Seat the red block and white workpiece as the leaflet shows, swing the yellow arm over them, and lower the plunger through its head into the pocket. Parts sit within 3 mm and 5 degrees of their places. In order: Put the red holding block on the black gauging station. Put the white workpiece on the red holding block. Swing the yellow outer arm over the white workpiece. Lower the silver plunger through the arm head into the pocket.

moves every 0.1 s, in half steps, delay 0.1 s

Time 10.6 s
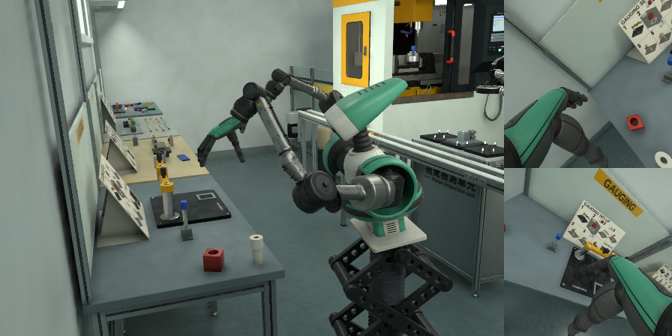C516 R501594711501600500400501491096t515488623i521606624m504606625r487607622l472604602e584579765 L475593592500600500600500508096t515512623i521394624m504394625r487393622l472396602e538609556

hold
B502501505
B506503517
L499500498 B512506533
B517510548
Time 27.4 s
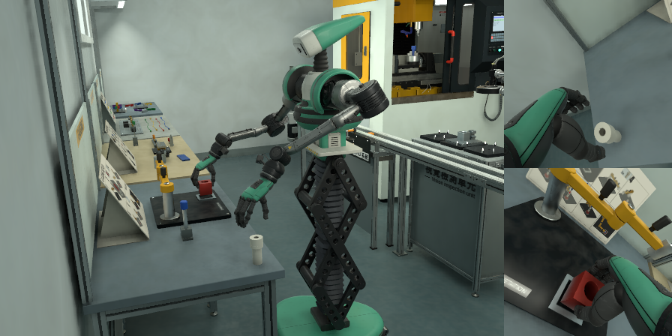C516 R439666770500600500404500471051t516514624i520580625m504580625r487580622l473576609e522613839 L495650610500600501586500551079t515501624i521406625m504406625r488405622l472404607e590557618

Rt501538489 L510516493
hold
hold
hold
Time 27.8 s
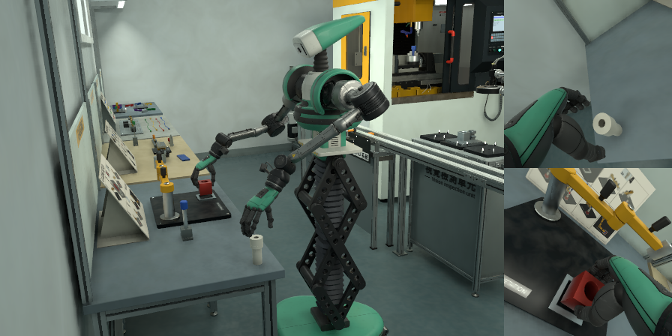C516 R439666770500600500404500471051t515514624i520580625m504580625r487580622l473576609e522613839 L498655608500600501585500553079t515501624i521406625m504406625r488405622l472404607e589558618

hold
hold
L502500499
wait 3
R503502501499498498500 L496508505t500494500i500506500m500506500r500506500l500502501
R501508502499494498500 L491518509497498499500t500488500i500512500m500512500r500511500l500507503
R501514502499494498500 L488538511t500488500i500512500m500512500r500512500l500509502
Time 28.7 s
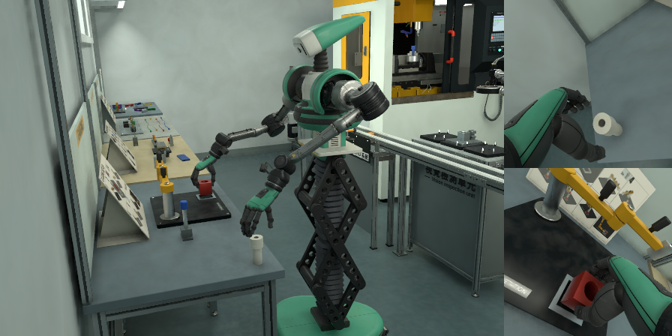C516 R439666770500600500404500471051t515514624i520580625m504580625r487580622l473576609e522613839 L498655608500600501585500553077t515499624i521408625m504407625r488407622l472404607e589559618

R500516500500496500500 L488552511t500489500i500512500m500512500r500512500l500511501
R502516499500498500500 L493550508t500489500i500512500m500512500r500512500l500512500
R502514499 L499534503t500490500i500512500m500512500r500512500l500512500
R502510499t500538489i500479496 L502516499t500491500i500510500m500510500r500511500l500512500
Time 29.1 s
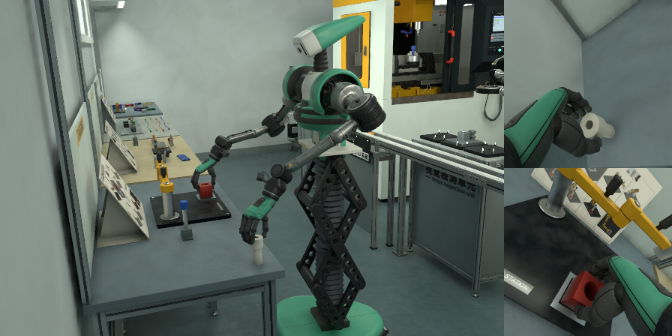C516 R439670770501600500405501468051t515514624i520580625m504580625r487580622l473576609e522613839 L495664610500600500584500554045t515484624i521424625m504424625r488423622l472419609e587568618

R503508501 Lt500501500i500500499m500499500r500505500
R500508500 Lt501487497i500505498m500501499
Lt502472493i499512497m500505498
Lt503465488i499518495m500510497
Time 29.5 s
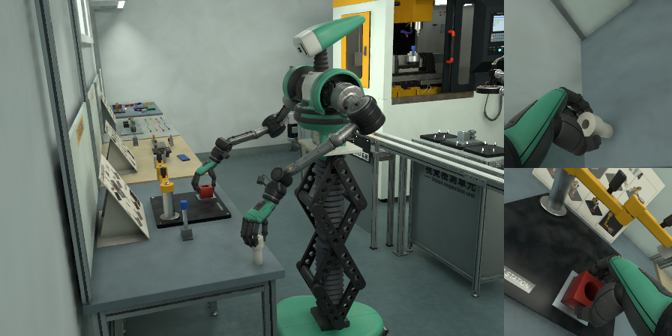C516 R440672770501600499405500468051t515514624i521580625m504580625r487580622l473576609e522614838 L495666610500600499584500554038t516481624i521429625m504428625r488433622l472430609e587569618

Lt502468489i499519495
Lt503467488i499522494m501514496r500503500l500503500
hold
Lt502467489
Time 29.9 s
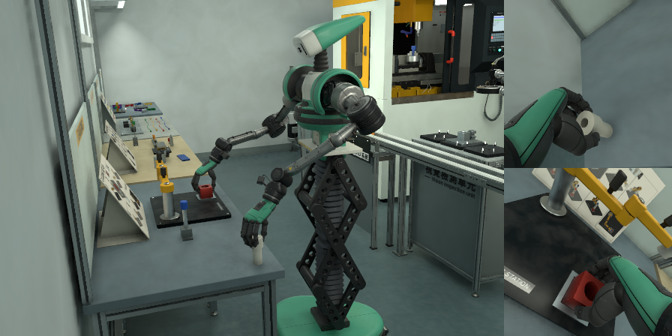C516 R440672770501600500405500468051t515514624i521580625m504580625r487580622l473576609e522614838 L495666610500600499584500554035t516477624i521428625m503427625r488433622l472431609e587569618

R500500500t500520497i500489499m501494499r500497499 L499494498
Rt500499500i500499500m500499500r500499500 L499480498
Ri500501500m500501500r500501500l500501500 L493470513500504500500
Rt500499500i500502500m500502500r500502500l500502500 L486468539500508500500
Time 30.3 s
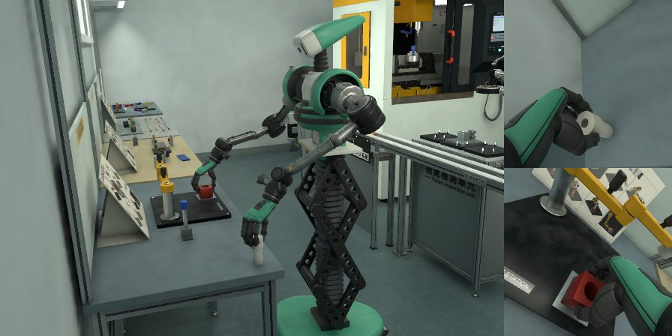C516 R439672770501600500405500468053t515513624i521580625m504580625r487580622l473576609e522614838 L495665610500600499584500554035t515478624i521429625m504427626r488435622l472433609e587568618

Rt500499500i500502500m500503500r500503500l500503500 L475474569500514500500
Rt500499500i500503500m500503500r500503500l500504500 L465478593500518500500
Rt500492500i500508500m500508500r500508500l500511500 L459482607500520500500
Ri500508500m500508500r500508500l500512499 L458484610502522499500
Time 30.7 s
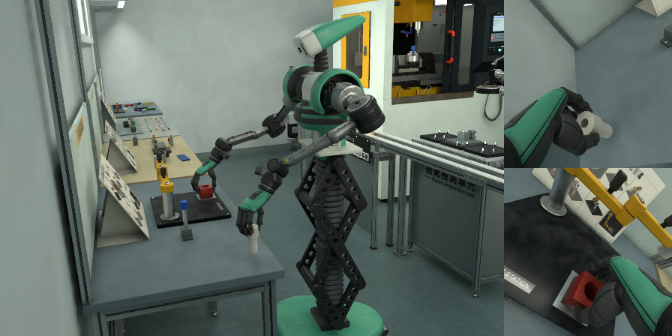C516 R440672770501600500405501468058t515511624i521583625m504583625r487583622l472579609e522614838 L491659622500600499589500546035t515478624i521429625m504427626r488435622l472434609e586569618

R500494500t500495500i500504500m500504500r500505500 L460486609502522499500
R500480500 L461486611500522500500
R499462503i500499500 L459486612501522502500e458558515
R497448506r501500500 L459486612501522502500e449556520
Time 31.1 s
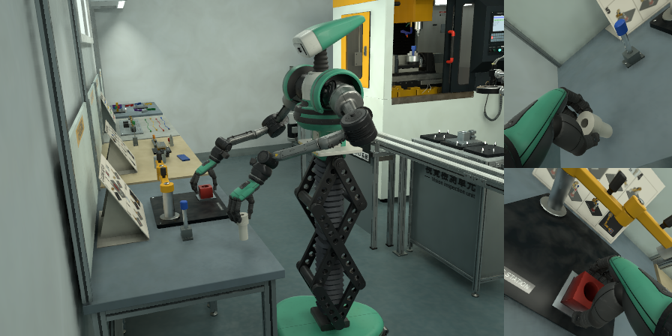C516 R440671770501600500405501468071t515504624i521590625m504590625r487590622l472591609e522613838 L483656644500600499594500533035t515478624i521429625m504427626r488435622l472434609e581580620

R483444520500502500500 L459486612500522500500
R463444542500504500500t500501500 L461486611500522500500
R447448559499506498500 L460486609500522500500
R440444570499508498500 L460488609502522499500
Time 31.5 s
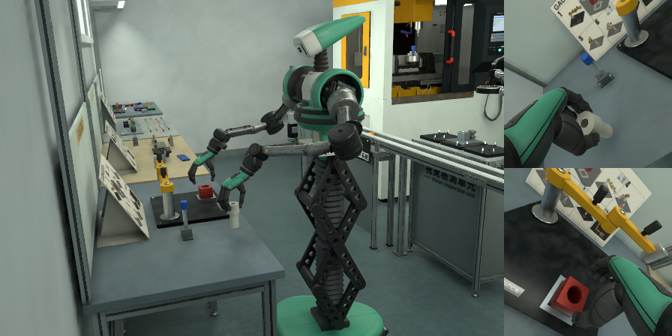C516 R436660774500600500405500469071t515504624i521589625m504590625r488590622l472591609e520609841 L475653666500600499598500518035t515478624i521429625m504427626r488435622l472434609e570592624

R438440571500508500500 L461488611502524499500
R438436571501508502500 L461486611500524500500
R440436570501508502500 L461486611501524502500
R441434569500508500500 L461486611501524502500e429524553
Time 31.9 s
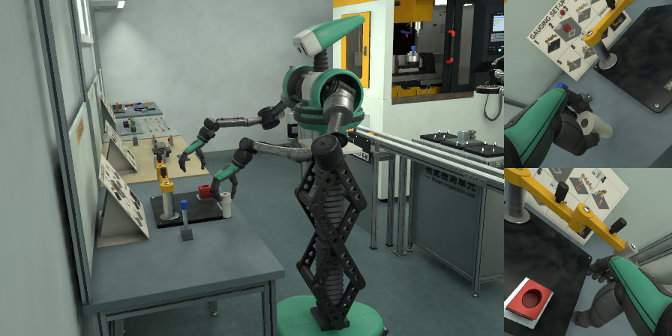C516 R424649788501600500403501474070t515504624i521589625m504590625r488590622l472591609e516603844 L467651688501600500600499502035t515478624i521429625m504427626r488435622l472434609e557602633

R443434568500506500500 L463488610500526500500
R446434565500506500500 L463486610500528500500
R455446553500506500500 L463486610501528502500
R468460537 L463486610501528502500
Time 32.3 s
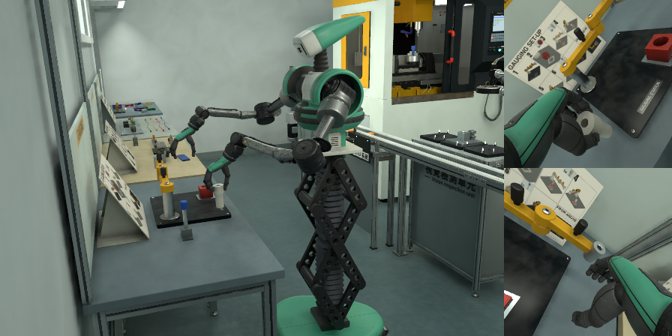C516 R412636801501600500402501478070t515504624i521589625m504590625r488590622l472591609e511598844 L459649710501600500599499484035t515478624i521429625m504427626r488435622l472434609e543606645

R483478520501502502500 L465486611501528502500
R493490508501502502500 L465486611500530500500m501515495
L465486611500530500500e440484575
L463486610501532502500e443478577
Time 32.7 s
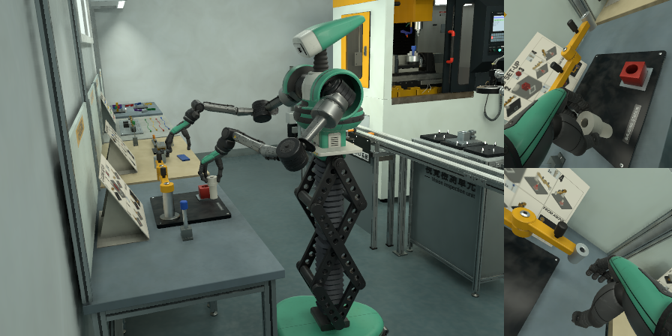C516 R407631807500600500402500481070t515504624i521589625m504590625r488590622l472591609e508595843 L451646732500600500594499465035t515478624i521429625m504427626r488435622l472434609e530607659

L465488609503532501500e450476581
L465488611503532501500
L466488608501530502500
L468490603501530502500e461458590
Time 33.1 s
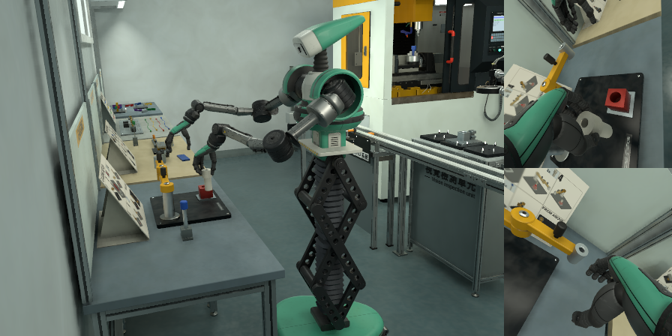C516 R407631806500600500402500481070t515504624i521589625m504590625r488590622l472591609e508595843 L444644755501600500583499445035t515478624i521429625m504428626r488435622l472434609e519602676

L474498579501524502500e469454570
L484508547503514501500e481468542
L491510518e493486517
hold
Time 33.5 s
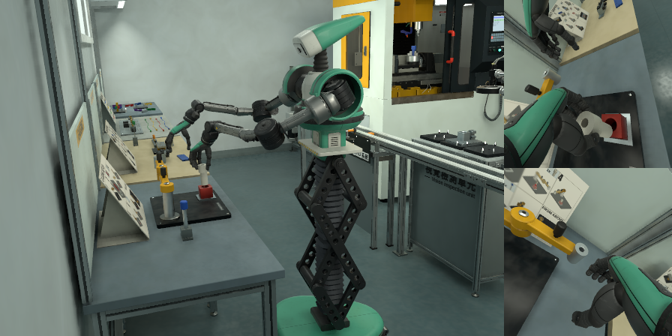C516 R407631807500600500402500481070t515504624i521589625m504590625r488590622l472591609e508595843 L439644772501600499573499431035t515478624i521429625m504427626r488435622l472434609e513594691

L499500498501500502500
L501500497
hold
hold
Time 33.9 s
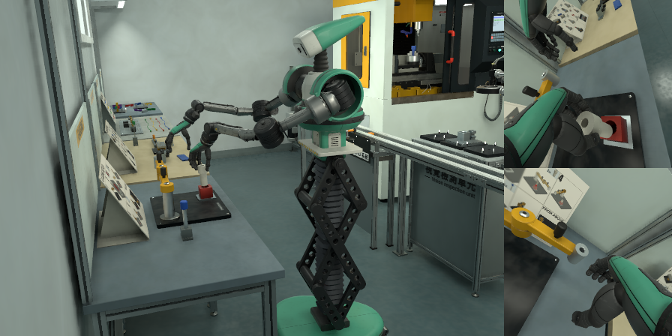C516 R407631806500600500402500481070t515504624i521589625m504590625r488590622l472591609e508595843 L439645772500600500572500431035t515478624i521429625m504428626r488435622l472434609e512594692

hold
L504502507501500502500
L507506512502500504500e498496501
L508510516502500504500e498494501
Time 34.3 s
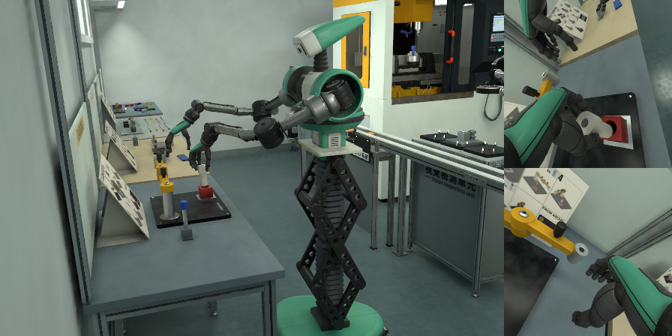C516 R407631807500600500402500481070t515504624i521589625m504590625r488590622l472591609e508595843 L439645772500600500572501431035t515478624i521429625m504428626r488435622l472434609e513594692

L505512509e497494499
L503516505501500502500e498498501
L500520500e498496501
L500526500e497494504
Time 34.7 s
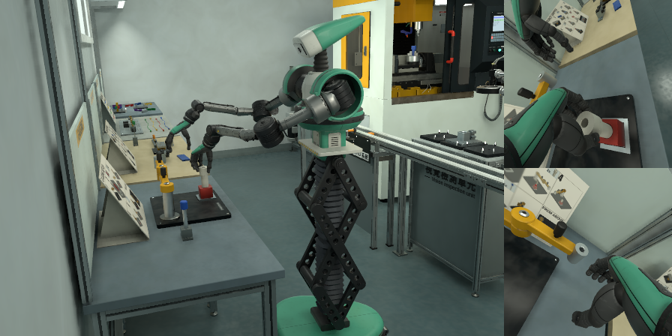C516 R407631807500600500402500481070t515504624i521589625m504590625r488590622l472591609e508595843 L440648775498600501572502431035t515478624i521429625m504427626r488435622l472434609e512593692

L500534500e497494506
L502538499e497496506
L500534500e499500507
L500524500
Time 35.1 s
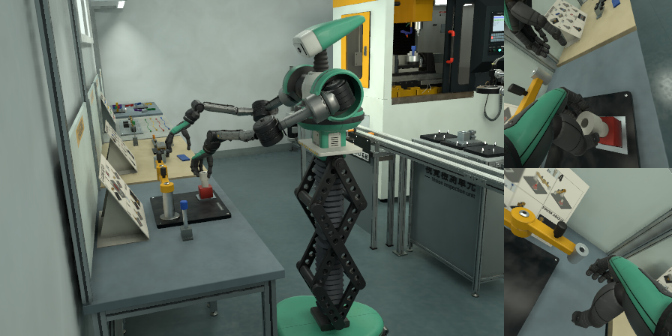C516 R407631806500600500402500481070t515504624i521589625m504590625r488590622l472591609e508595843 L440655775498600501572502431035t515478624i521429625m504428626r488435622l472434609e512592693

L500518500
hold
hold
hold
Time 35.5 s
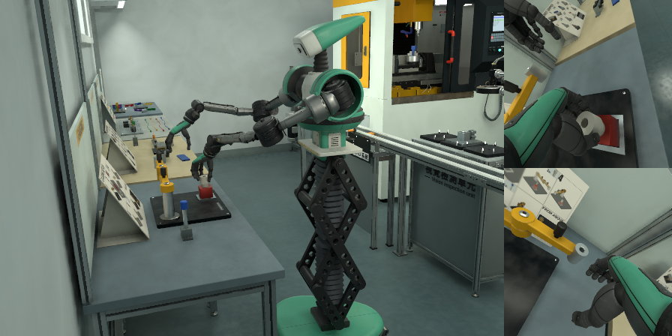C516 R407631806500600500402500481070t515504624i521589625m504590625r488590622l472591609e508595843 L440658775498600502572503431035t515478624i521429625m504428626r488435622l472434609e512593694

hold
R495490494 Lt502482496i500511498m500508498
R488480481500498500500 Lt500499500i500500501m500501500
R470474455500496500500 Lt500501500i500499500m500499500r500499500l500499500
R451476428500494500500 L501504497t500501500i500499500m500498500r500498500l500498500
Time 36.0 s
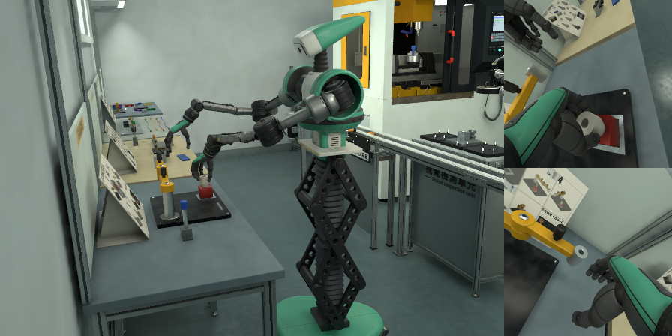C516 R406629805500600500402500481070t515504624i521589625m504590625r488590622l472591609e507595842 L440658775498600501572503431036t515479624i521428626m504427626r488435622l472434609e512593694

R443476408500494500500 Lt500501500i500498500m500498500r500497500l500497500
R446478397500492500500 L499502498t500502500i500497500m500497500r500496500l500496500
R459478391498492501500e448474419 Lt500508499i500492499m500493499r500489500l500488500
R469480390498492501500e459474422 L501496502t500512500i500488500m500488500r500482500l500482500
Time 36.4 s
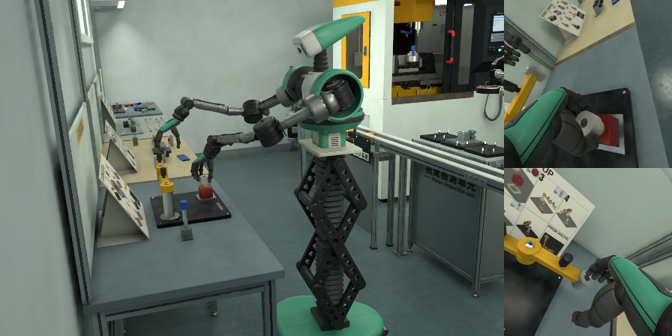C516 R396624789501600500403501476070t515504624i521589625m504590625r488590622l472591609e495592827 L440659775498600501572503431041t515482624i521426626m504424626r488432622l472430609e512593694

R479486396498494501500e470478430 L503482501i500490500m500491500r500484500l501487500
R487496410501494502500 L502468499i500495500
R493510443501496502500 L499454494500498500500t500501500l501498500
R498520474 L500448487500496500500l500498500
